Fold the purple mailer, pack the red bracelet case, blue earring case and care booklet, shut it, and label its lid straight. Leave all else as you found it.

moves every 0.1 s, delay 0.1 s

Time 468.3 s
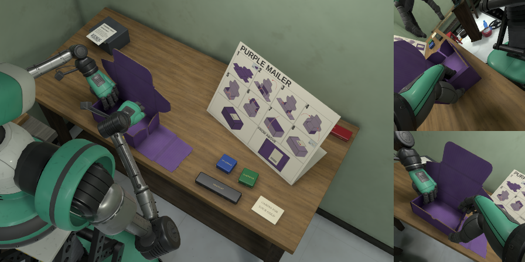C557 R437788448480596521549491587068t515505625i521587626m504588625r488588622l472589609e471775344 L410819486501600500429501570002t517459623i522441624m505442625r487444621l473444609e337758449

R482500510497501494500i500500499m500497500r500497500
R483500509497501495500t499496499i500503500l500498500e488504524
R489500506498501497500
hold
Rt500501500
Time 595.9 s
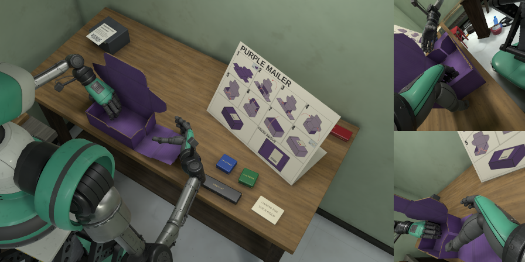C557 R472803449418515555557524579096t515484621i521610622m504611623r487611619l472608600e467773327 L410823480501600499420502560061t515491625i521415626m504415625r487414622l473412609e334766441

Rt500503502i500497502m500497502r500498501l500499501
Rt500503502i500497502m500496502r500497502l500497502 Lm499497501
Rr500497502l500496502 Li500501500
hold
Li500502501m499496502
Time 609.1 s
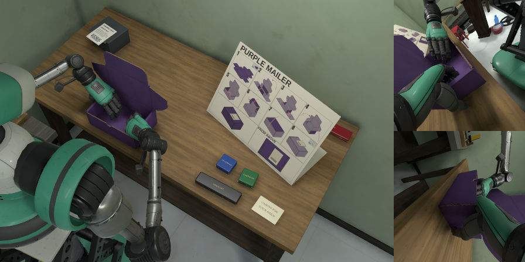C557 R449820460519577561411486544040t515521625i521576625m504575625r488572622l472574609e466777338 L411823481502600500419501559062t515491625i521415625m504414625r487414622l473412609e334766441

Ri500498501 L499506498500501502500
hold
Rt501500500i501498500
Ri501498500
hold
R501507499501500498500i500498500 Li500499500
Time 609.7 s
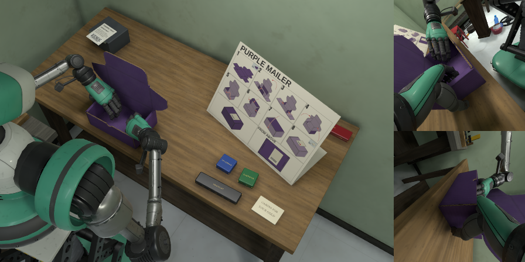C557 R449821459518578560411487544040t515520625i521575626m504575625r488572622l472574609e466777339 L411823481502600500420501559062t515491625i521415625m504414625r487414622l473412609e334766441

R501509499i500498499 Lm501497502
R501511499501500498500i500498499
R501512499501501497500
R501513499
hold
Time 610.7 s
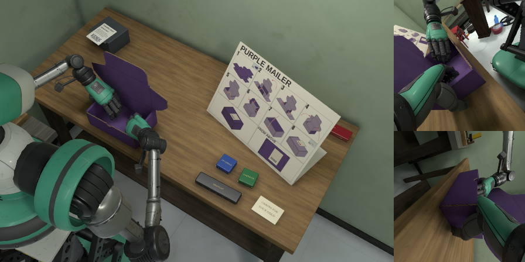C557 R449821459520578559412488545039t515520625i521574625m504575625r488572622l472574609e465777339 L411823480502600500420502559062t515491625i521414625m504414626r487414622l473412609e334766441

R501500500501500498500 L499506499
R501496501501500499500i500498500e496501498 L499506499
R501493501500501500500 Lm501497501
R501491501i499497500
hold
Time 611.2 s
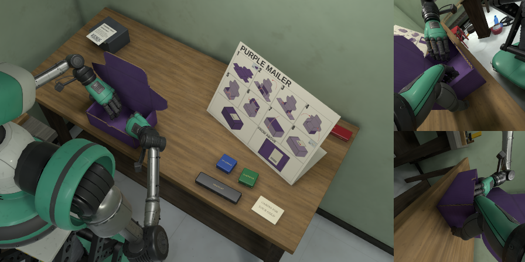C557 R449819459521579557412489547038t515521625i521575626m504574625r488571621l472573609e464778339 L411823481502600499420502560062t515491625i521414625m504414625r487414622l473412609e334766441

hold
Ri500497500
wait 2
R501499500498500499500t500502500i500497499r500499500l500498500 Li500501500
R502499500497501499500t500507499i500495499m500498500r500497500l500497500
R503499500497502499500t500512497i500492498m500497499l500497500
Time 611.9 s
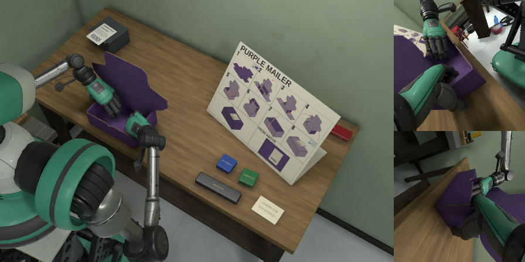C557 R449818459521580557412490547037t515522625i521574626m504574625r488571621l472573609e464777339 L411823480502600500420501560062t515491625i521414625m504414625r487414622l473412609e334766441

R503500500497502500500t500511497m500497499
R502500500496502500500t501510498i500492499 Lm500498501
R502499500496502499500
R502498500497501499500t501508498i500493499m500497500r500498500l500498500
R502499500497501499500i499492498r500497500l500497500
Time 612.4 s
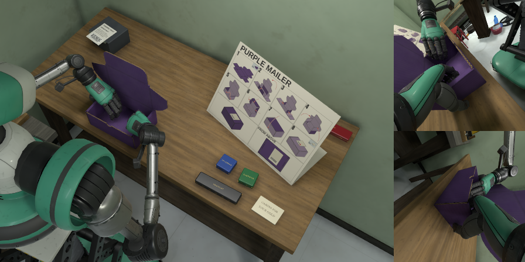C557 R451818459524583551414494550024t516531623i521569625m504570624r488568621l472570609e464778341 L411823480501600499420501560061t515491625i521415625m504415625r487414622l473412609e334766441

R502500500497502499500t500508498i499491498m500497500r500497500
R502501500497502499500i499490498m500498500l500498500 Lm500498502
R502501501497501499500t500509498i500489498m500497500 Li500500501
R502502501498501499500t501511497i500488497m500497499
R503503501498502499500t501512496i499487497
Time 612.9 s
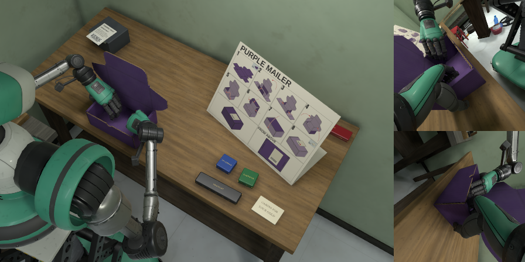C557 R451818459526585546415498552021t516532623i521569625m504567625r488565621l472566609e463778343 L411823480502600499420502560061t515491625i521415625m504414625r487414622l473412609e334766441

R503504501497502499500t501514496i499486497m500496499r500498500l500498500 Li500500499
hold
Rr500498499
Rr500498499 Lm501498501
hold
hold
hold
Lm501498501
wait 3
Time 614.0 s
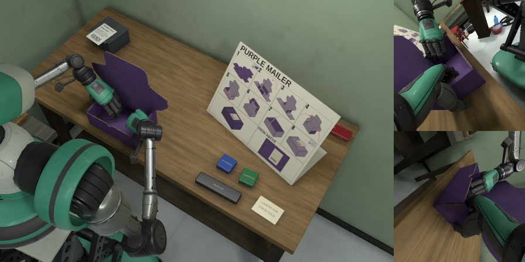C557 R451818459527586544416499554020t516532623i521568625m504566624r488563621l472564609e463779344 L411823480502600500420502560061t515491625i521415625m504414625r487414622l473412609e334766441

hold
R504502500500499500500
R504500501501498502500
R504499501502498503500
R503498501502498503500 Lm501499501
R501498500t500515495i499485496m500495499r500499500l500499500
hold
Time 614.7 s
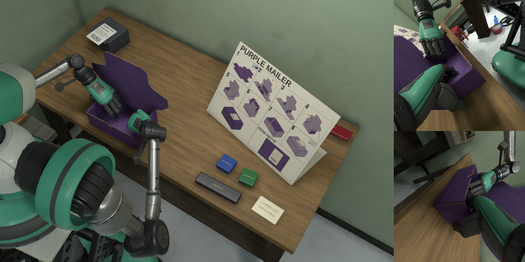C557 R451818459522586546414495551020t516532623i521568626m504566625r488563621l472564609e465778343 L411823480502600499420502560062t515491625i521415625m504414625r487414622l473412609e334766441

hold
hold
Li500500501
Lm501500502
hold
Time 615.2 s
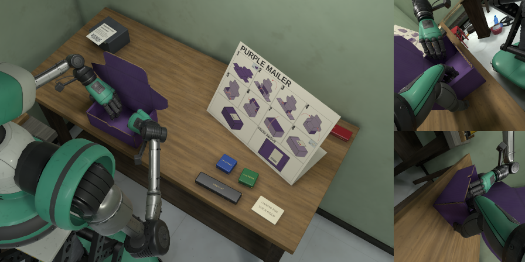C557 R451817459522586546414495551019t516532623i521567626m504566625r488563621l472563609e465778343 L411823480502600499420502560062t515491625i521415625m504414625r487414622l473412609e334766441

hold
Li501499500
Lm500500501
Rt500516495m500495498r500498500l500499500
Lm500501501
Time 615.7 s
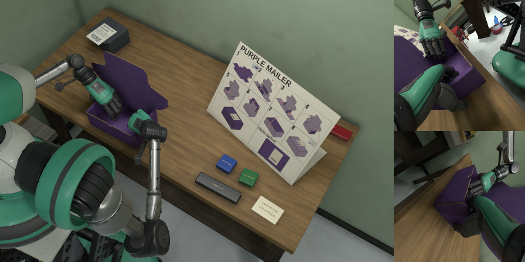C557 R451817459522586546414495551018t516533623i521566626m504565625r488563621l472563609e465778343 L411823480502600499420502560062t515491625i521415626m504414626r487414622l473412609e334766441

hold
Li500499499
Rr500497499
hold
Li500501500
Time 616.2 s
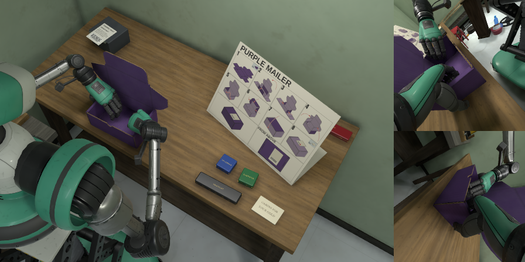C557 R451817459522586547414495551017t515533623i521566625m504564624r487562622l472562609e465778343 L411823480502600499420502560062t515491625i521414625m504414625r487414622l473412609e334766441

hold
hold
hold
hold
R500499500501500501500t501524490i500483494m501493497r501497499l500499500 Lm501500501
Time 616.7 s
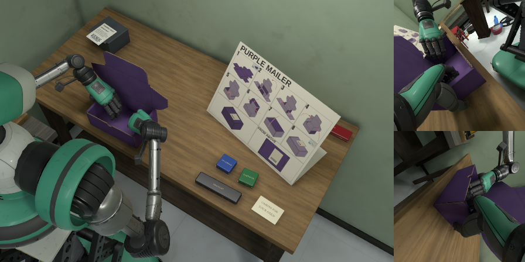C557 R451817459522586546414495551016t515533623i521565625m504564624r487562621l472562609e465778343 L411823480502600499420502560061t515491625i521415625m504415625r487414622l473412609e334766441

R501500500501499501500t502528488i499481493m501492497
Rt502528488
Ri499483494r500497499
R498499501500500501500t502522490m500496499l500499500
Ri500487495l500498500 Lm500498501
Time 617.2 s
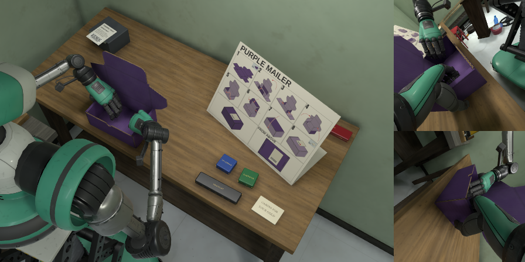C557 R452818459521585547414494550004t516539622i520558623m505559623r488560621l472562609e465777343 L411823480502600499420502560061t515491625i521415625m505416625r487414622l473412609e334766441

Rt502523490i500486495m500495499
Rl500498500 Li499500501
Rt502524489m500494498 Lm500497502
Rt502525489i499486494r500498499l501498499 Lt501501500
Rm500494498l501497499 Lm500497501
Rl500498500 Li500499500m500496501
hold
Lt499500500
Lm500496501
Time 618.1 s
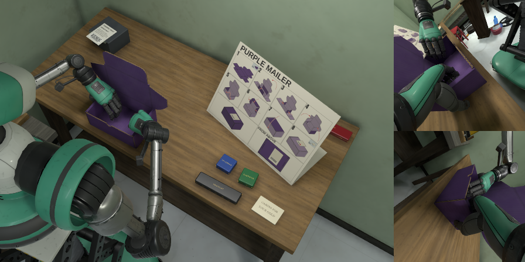C557 R452818459521586547413493550004t516539623i521557624m504558624r488559620l472559610e465777343 L411823480501600499420502560062t515492625i521415626m504416625r487414622l473412609e334766441

Rm500494497l501497499
Rt501523490i499487495 Lm500495501
R498502500500501499500t500520492i499489496m500495498r500499500 Li500500499
R498505500501502497500t500518493i499490497l500498500
R498508500501502496500t500517494i499491497m500496498l500499500
R499511500500502496500t501516494i500492497
R499512500500501497500t501515494i500493497m501497498l501498499 Lm500495501
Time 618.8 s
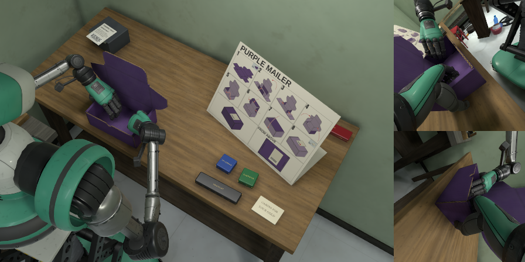C557 R452818459526584548414497552004t514538623i520557624m504558624r488559621l472559610e464778342 L411823480501600500420501560062t515492624i521415625m504415625r487414622l473412609e334766441

R500514500500501498500t501514495
R500515500500501498500i500494498 Li500500501
R500515500t503514496m500497499l501499500
Rt505517494i500493498m500498501 Lm501494502
hold
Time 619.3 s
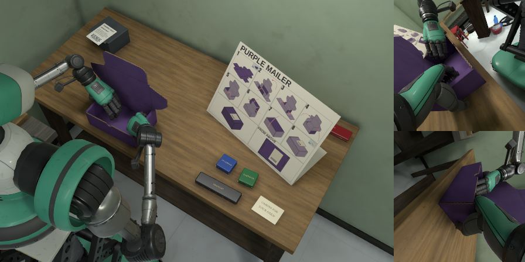C557 R452821459530581550415499553005t511538623i521557624m504558623r488559621l472558609e462778341 L410823480501600500420501560062t515492624i521415626m504414625r487414622l473412609e334766441

R500509500
Rm500498499 Lm501495501
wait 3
Lm500496501
Rt503508498i500497499m500499500l500499500 Li500499499
Rt500499500i500499500m500499500l500499500
Ri500501500m500501500r500501500l500501500
Rt500499500i500502500m500502500r500502500l500502500
Rt501499500m500503500r500503500l500503500 Li500501501m500497502
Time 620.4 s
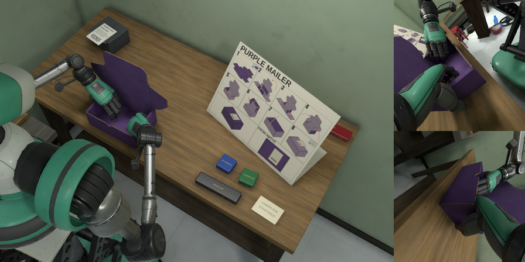C557 R451821459529582549415498553007t511535623i521557625m504558624r488559620l472558609e462778341 L411823480501600499420501560063t515492625i521414625m504414625r487414622l473412609e334766441

Ri500502500m500501500r500501500
R501507500500500499500i500501500
hold
Rt500498500i500502500m500502500r500503500l500503500
hold
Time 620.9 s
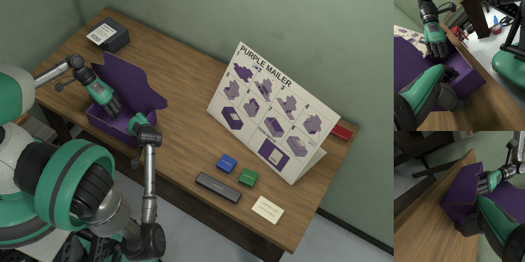C557 R451821459529582549415499553011t512534624i521560624m504560624r488561620l472561609e462778342 L411823480501600500420501560062t515492625i521415626m504414625r487414622l473412609e334766441

Ri500502500m500502500r500502500
Li500500499
hold
hold
Lm499497501
Li500500501
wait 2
R501504500t501497500i500502500m500502500r500501501l501504500
R501500500498500499500t502497501i500503501m500503501r500502501l501505500
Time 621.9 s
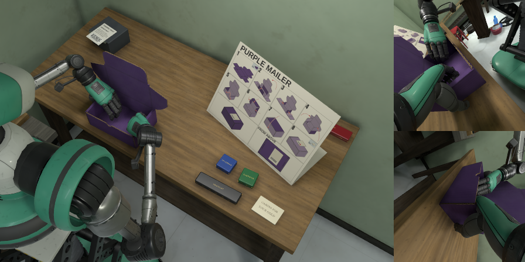C557 R451821459529582549415499553015t512532624i521562624m504562624r488564621l472564610e462778342 L411823480501600499420502560063t515492625i521415626m504414625r487414622l473412609e334766441

R501496500498501500500t503496501i500503501m500503501r500503501 Lm500498501
R501492501498501500500i500502501
R501492500
R501496500499500500500i500501500 Li500500499
R500500500
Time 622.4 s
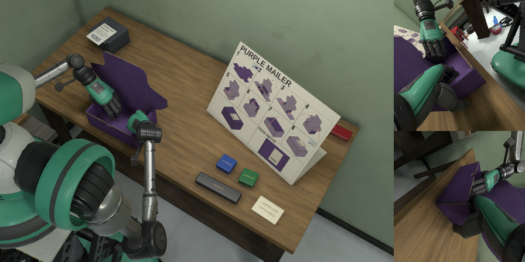C557 R452818459530584546416500554023t515528625i521566626m504566625r488567622l472569609e463778343 L411823480501600499420502560062t515492625i521415626m504414625r487414622l473412609e334766441

hold
Rm500501500
Li500500501
hold
R499493499498500501500t500497500i500503500m500503500r500503500l500503500 L499498500
R498480497494500504500e501500507 L499484500
R497467495489500507500t500496500i500504500m500504500r500504500l500504500 L500468499
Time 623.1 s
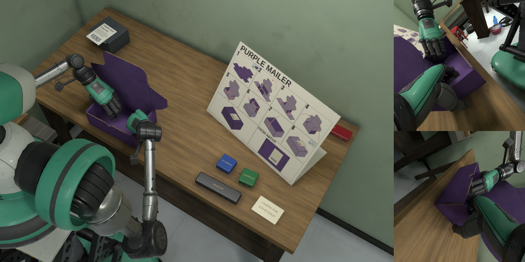C557 R451816458528585544416501554027t515526625i521568625m504568625r488568622l472570610e463778343 L410822480500600499420501560063t515492625i521415626m504413626r487414622l473412609e334766441

R496459492486500509500 L499457497m500502500
R498460489485503510500t501496500i500503500m500503500r500503500l500503500 L496455495500498500500t500498500m500501499r500501500
R503466486487508510500 L491457496500494500500t501489500i500504500m500503499
R508475483489513509500t500497500i500503500m500503500r500503500l500503500 L486465498500489500500t500499500i500500499m500501499r500502500l500502500
R512483482492516508500t500498500 L482476500499485500500t501488499i500506500m500505500
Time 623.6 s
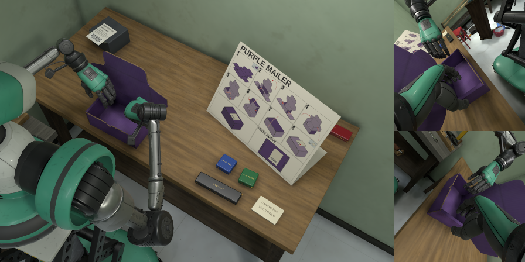C557 R451798452515596522420499560036t515521625i521572625m504572625r488573622l472575610e467777350 L408800479500600501416500555055t515486625i521417626m504415625r487415622l473413609e328764443

R514488481494517507500t500497500i500503500m500503500r500503500l500503500e494502488 L479485502499482500500t500502500i500501500m500502500r500502500e477504488
R514489481494518506500 L478488503499481500500t500498500i500503500r500502500l500501500
R515490482494518506500t500496500i500503500m500503500r500503500l500504500 L478490504500482500500t499504500i500501500m500502500r500503500l500502500
R516490483495518506500 L479491505500482500500i500501500r500502500l500502500
R518491484496518505500t500496500i500504500m500503500r500504500l500504500 L479492506500482500500r500502500l500502500
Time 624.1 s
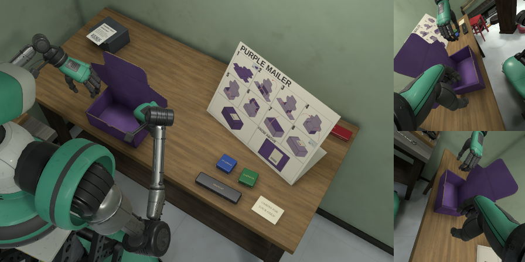C557 R458791441506600508443497582045t515517625i521576626m504577625r488577622l472579610e465778344 L397793480501600500403500525051t515485624i521420625m504418625r487418622l473416609e315765437

R521493486497519505500 L480493508500481499500m500501500
R524495490498519504500t500497500i500504500m500504500r500504500l500503500 L481495510500481499500t500499500m500501500l500501500
R528497494500519503500 L481496511500482499500
R532499498501519502500t500496500i500503500m500504500r500503500l500503500 L482497513501482499500
R535502501503519501500e491503498 L483499515501482498500
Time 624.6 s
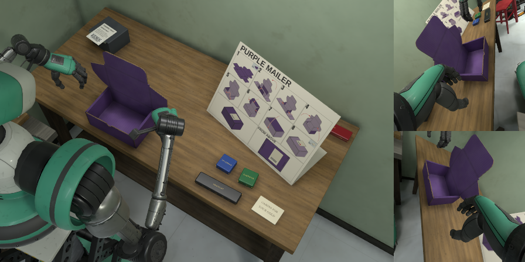C557 R471788436500600504476496597054t515513625i521581626m504582625r488582622l472584610e462778338 L387789485502600501400502490050t515486624i521420625m504420625r487420622l473418609e304765431

R537503503504519500500t500496500i500504500m500503500r500504500l500503500 L483500516501482498500
R537503504504519499500r500503500 L483500516501482498500
R537503505504519499500t500496500i500504500m500504500r500504500l501503500 L483500516501482498500
R538503505505519500500 L484500516501482498500
R529502503504515500500m500502500 L484500517501482498500
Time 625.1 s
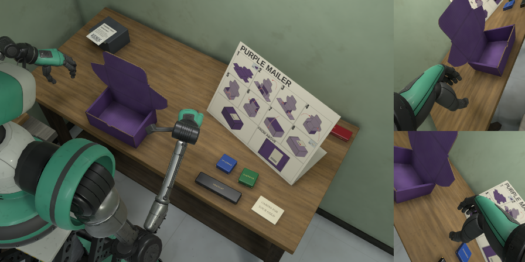C557 R490790438501599511511489599064t515507625i521587626m504586625r487587622l472589609e459779338 L378789494506600504410507458050t515486624i521420625m504420625r487420622l473418609e299765424

R514501501 L484500517501482498500
L483500516502481498500
L483500515502481498500
L484500516501482498500
L484500516501482498500e507507492
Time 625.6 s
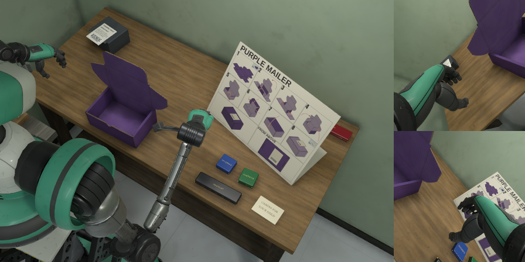C557 R496790438502599513520486597066t515506625i521587626m504587625r487588622l473588610e458780339 L369789503508599509430512430050t515486624i521420625m504420625r487420622l473418609e298767419

L488500513501486498500
L494500506501493499500
hold
hold
hold
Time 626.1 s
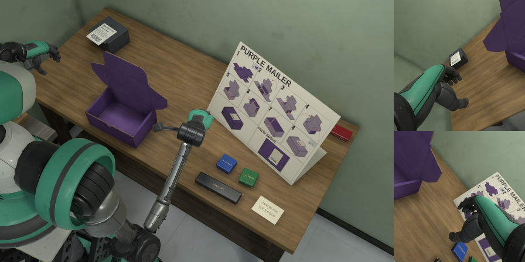C557 R496790438502599513520486597066t515506625i521587626m504587625r487588622l473588610e458780339 L365789507508599511442514420050t515486624i521420625m504420625r487420622l473418609e300769417

hold
hold
R500499500 L501500500
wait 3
B500499500
B499495501
B497489502
B496484503
B495478504
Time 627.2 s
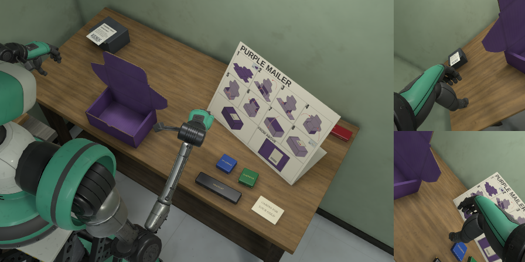C557 R497790438502599513520487597066t515506625i521587626m504587625r487588622l473588610e460780338 L366790506509599511442514420050t515486624i521420625m504420625r487420622l473418609e302770415

B493473505
R501500499 L501499499 B492468506
B491464507
B490459508
B489456509
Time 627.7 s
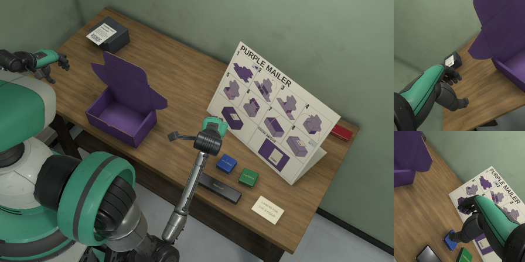C557 R508790430502599513518486597066t515506625i521587626m504587625r487588622l473588610e472779330 L376789496508599511444514418050t515486624i521420625m504420625r487420622l473418609e313770404

B489452510
B488450510
B488448510
B487447510
B487446510
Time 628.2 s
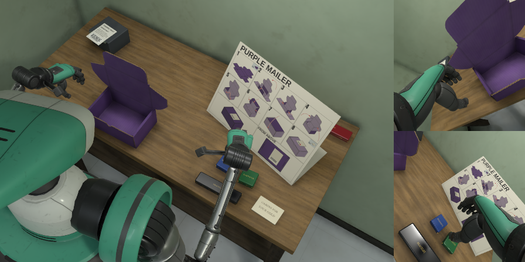C557 R527790418501599514514486598066t515506625i521587626m504587625r487588622l473588610e495779317 L392789479508599512447514417050t515486624i521420625m504420625r487420622l473418609e333770385

B487446510
B488447510
B488448510
B488450510
B488452510
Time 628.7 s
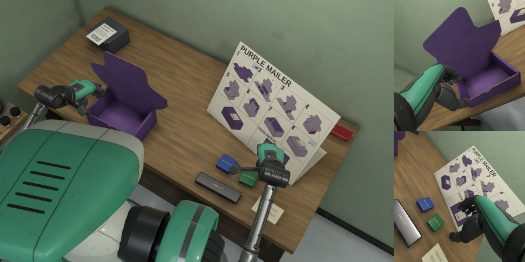C557 R549790406501599514511486598066t515506625i521587626m504587625r487588622l473588610e520779304 L412789462507599512450514415050t515486624i521420625m504420625r487420622l473418609e356770366

B489455509
B490458508
B491463507
B492467506
B493472505
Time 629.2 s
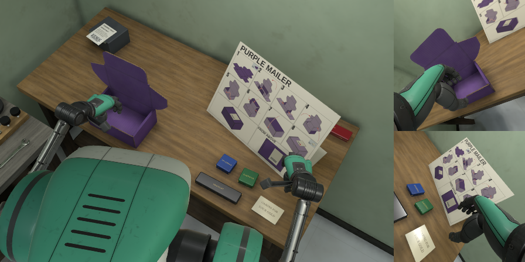C557 R567790396500599514507486599066t515506625i521587626m504587625r487588622l473588610e541779293 L428789448507599512453514413050t515486624i521420625m504420625r487420622l473418609e375770350

B494477504
B496483504
B497488503
B499494501
hold
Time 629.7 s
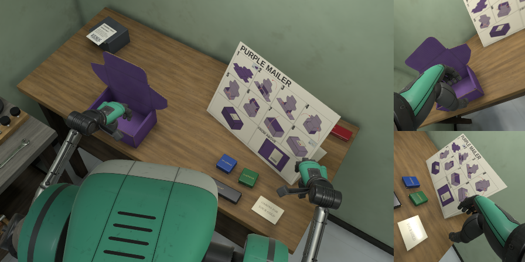C557 R575790392500599514506486599066t515506625i521587626m504587625r487588622l473588610e551779289 L436789441506599513454514412050t515486624i521420625m504420625r487420622l473418609e385770343

hold
hold
hold
hold
R521502497500507504500
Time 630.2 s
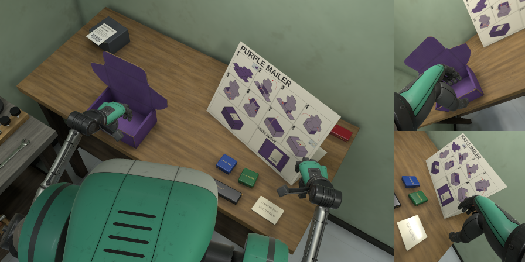C557 R575790392500599514506486599066t515506625i521587626m504587625r487588622l473588610e552780288 L436789442507599512454514412050t515486624i521420625m504420625r487420622l473418609e385770343

R540504494500514507500
R548504493499517508500
R549504493499517508500
R549505493499517508500
R549505492499517508500
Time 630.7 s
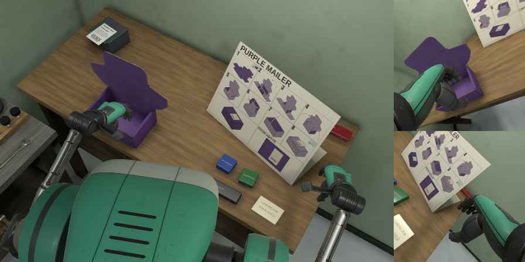C557 R594792389492599514529489595066t515506625i521587626m504587625r487588622l473588610e555779291 L436789441507599512454514412050t515486624i521420625m504420625r487420622l473418609e385770343

R548504492500517508500
R545504493500516507500
R528502495500510504500
R510500498500504501500
R500500500
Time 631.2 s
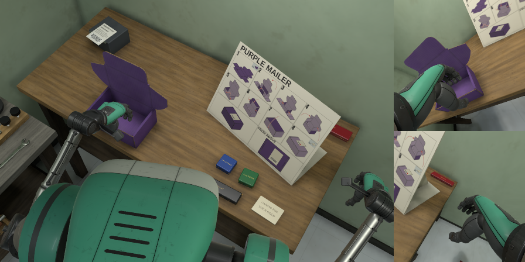C557 R616794386482597517555496584066t515506625i521587626m504587625r487588622l473588610e560776297 L436789441507599512454514412050t515486624i521420625m504420625r487420622l473418609e385770343

hold
hold
hold
R500499500
Re499502503 L500499500
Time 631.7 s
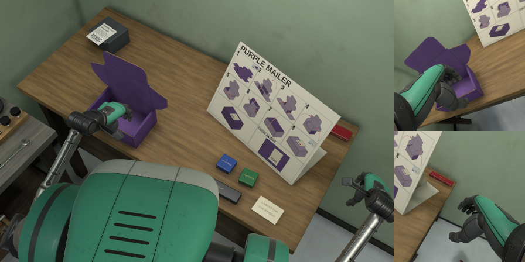C557 R616794386482597517555495583066t515506625i521587626m504587625r487588622l473588610e560777297 L436789441507599512454514412050t515486624i521420625m504420625r487420622l473418609e385770343

hold
Re501506503 Le499505502
Re503508502 Le499508504
Re505511502 Le498510505
Re505510503 Le498510506
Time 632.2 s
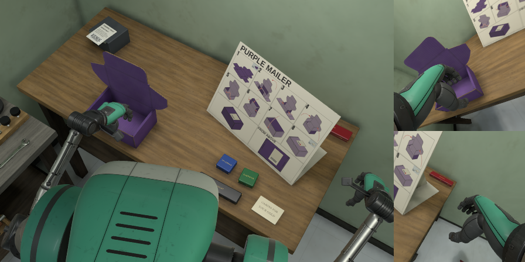C557 R616794386482597517555495583066t515506625i521587626m504587625r487588622l473588610e560779298 L436789441507599512454514412050t515486624i521420625m504420625r487420622l473418609e385772344

R500498500e505511504 L500498500e498511506
Re506513504 Le498512507
Re507514505 Le498514508
Re508516505 Le498515509
Re509516506 Le498516510
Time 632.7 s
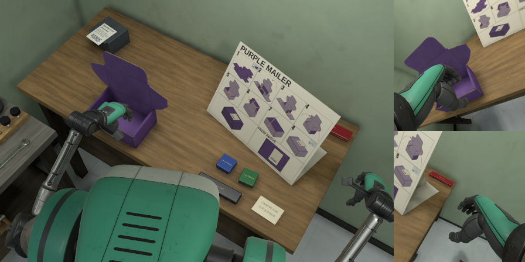C557 R616794386482597517555495583066t515506625i521587626m504587625r487588622l473588610e563786299 L436789441507599513454514412050t515486624i521420625m504420625r487420622l473418609e384778347

Re510517507 Le498516511
Re510517507 L500498500e498516512
Re510517508 Le498516512
R501498501e511516508 Le498516513
Re512516508 Le498516513
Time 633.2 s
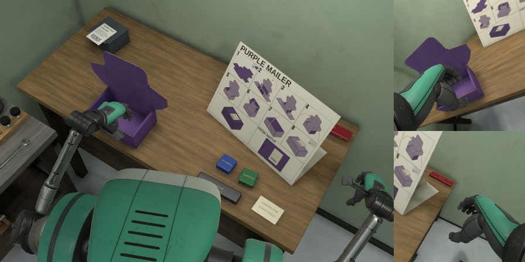C557 R616794386482597517555495583066t515506625i521587626m504587625r487588622l473588610e568795303 L436789441507599513454514412050t515486624i521420625m504420625r487420622l473418609e383786353

R500499500e511516508 Le498516514
Re511516509 Le498516515
Re512516510 Le498516515
Re513516510 Le498516516
Re513516510 Le499515517
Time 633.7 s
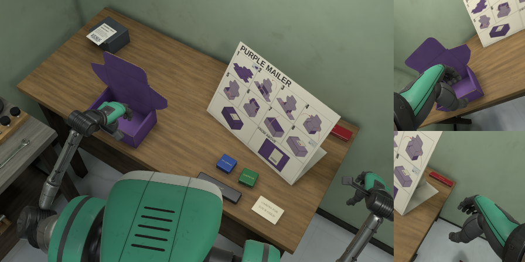C557 R616794386482597517555495583066t515506625i521587626m504587625r487588622l473588610e574804307 L436789441507599513454514412050t515486624i521420625m504420625r487420622l473418609e382795360

Re513515511 Le499515517
Re513514511 Le499514517
Re513514511 L499500500e499514517
Re514513511 Le499513518
R500500501e514513512 Le499513519
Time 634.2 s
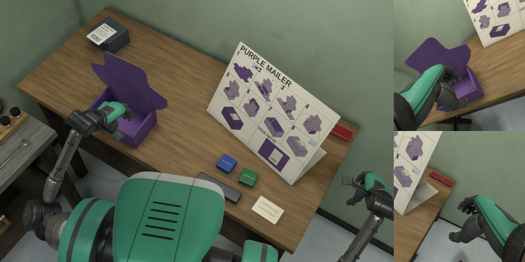C557 R616794386482597517555495583066t515506625i521587626m504587625r487588622l473588610e580812312 L436789441507599513454514412050t515486624i521420625m504420625r487420622l473418609e381803369

Re514513512 Le499512519
R500500500e514512512 L500500500e499511519
Re512510510 Le499509516
R500500500e510507507 L500500500e499507513
Re507505505 L500500500e499505509
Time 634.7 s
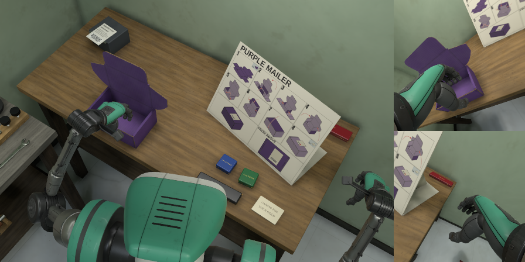C557 R616794386482597517555495583066t515506625i521587626m504587625r487588622l473588610e587819318 L436789441507599513454514412050t515486624i521420625m504420625r487420622l473418609e380809379

R500501500e505505505 Le500504507
Re504504504
R500502500 L500502500
hold
hold
